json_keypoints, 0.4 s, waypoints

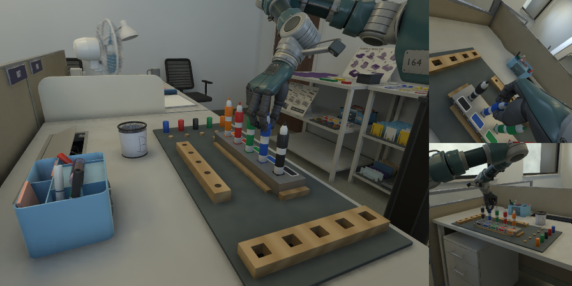R 502 -70 135, 0 0 -100, 96 30 0, 16, tips 15 33 126, 22 64 124, 3 63 123, -10 40 66, -21 39 59. Base. Camera 840 393 304, -38 -85 -36, -92 40 3
{"arm": {"points": [501.6, -69.2, 254.9, 484.9, -74.9, 134.9, 519.0, -64.4, 134.9], "thumb": [14.7, 32.8, 125.7], "index": [22.2, 63.6, 124.0], "middle": [3.0, 63.4, 122.6], "ring": [-9.8, 39.9, 65.9], "little": [-21.2, 38.7, 59.4]}, "base": [0.0, 0.0, 0.000]}

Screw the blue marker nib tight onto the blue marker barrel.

{"arm": {"points": [502.3, -68.3, 254.4, 491.7, -66.9, 134.4, 512.5, -69.9, 134.4], "thumb": [14.5, 48.4, 121.3], "index": [21.6, 57.5, 122.1], "middle": [3.7, 56.5, 119.2], "ring": [-9.9, 40.0, 65.3], "little": [-21.0, 39.1, 59.3]}, "base": [-0.1, -0.1, 0.000]}
